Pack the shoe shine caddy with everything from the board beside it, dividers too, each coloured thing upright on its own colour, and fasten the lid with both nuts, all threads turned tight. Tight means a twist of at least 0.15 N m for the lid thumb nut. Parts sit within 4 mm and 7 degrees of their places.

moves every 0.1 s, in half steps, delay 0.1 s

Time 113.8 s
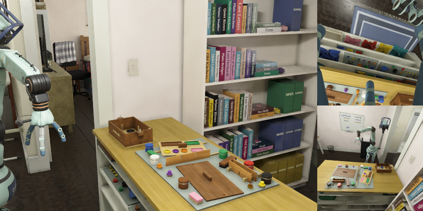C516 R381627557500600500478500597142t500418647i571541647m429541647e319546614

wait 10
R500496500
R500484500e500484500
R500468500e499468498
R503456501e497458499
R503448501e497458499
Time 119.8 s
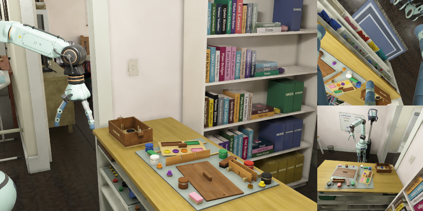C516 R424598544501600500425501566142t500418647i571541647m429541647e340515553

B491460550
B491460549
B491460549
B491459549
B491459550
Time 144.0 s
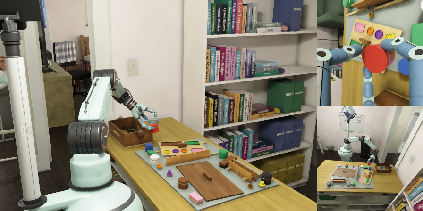C516 R492649681575564484437577513041t500477643i529511645m471511646e437573612

B510499500
B510499500
B510500500
B510500499
B510500499
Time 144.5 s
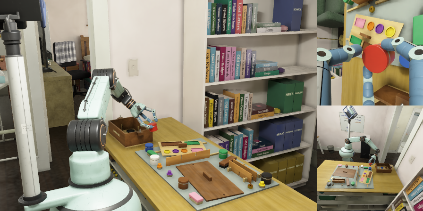C516 R490649686575564484438577513041t500477643i529511645m471511646e435573617

B509500500
B508500500
B506499500
B505500500
B504500500
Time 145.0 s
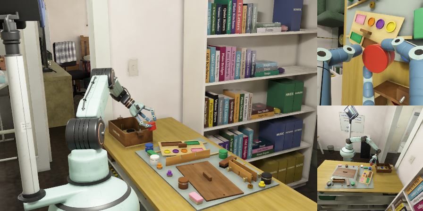C516 R488649689575564484437577513041t500477643i529511645m471511646e433573621

hold
hold
B501500500
B503500500
B504500500
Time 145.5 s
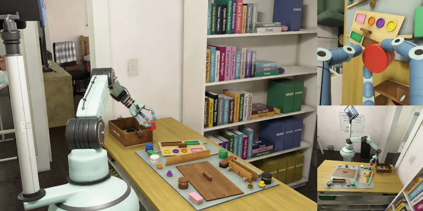C516 R488649690575564484437577513041t500477643i529511645m471511646e433573622

B506500500
B507500500
B508500500
B509499500
B510499500
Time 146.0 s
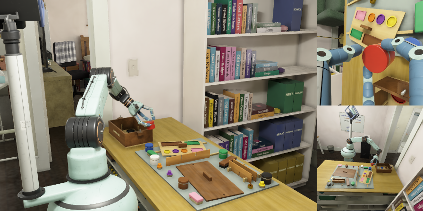C516 R486649694575564484438577513041t500477643i529511645m471511646e431573625

B510500500
B510500500
B510500500
B510500500
B509500500
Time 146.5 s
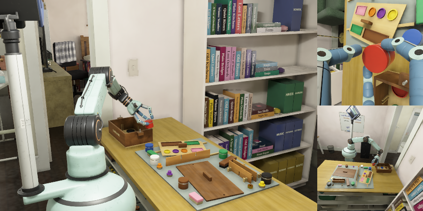C516 R484649699575564484437577513041t500477643i529511645m471511646e429573630

B508499499
B507499499
B506500500
B504500500
B503500500
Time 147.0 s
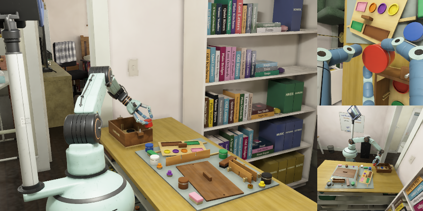C516 R483649702575564484438577513041t500477643i529511645m471511646e428573634

hold
hold
B502500500
B504500500
B505500500
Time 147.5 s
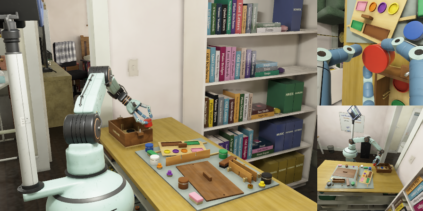C516 R482649703575564484438577513041t500477643i529511645m471511646e427573635

B506500500
B508500500
B509500500
B510500500
B510499500
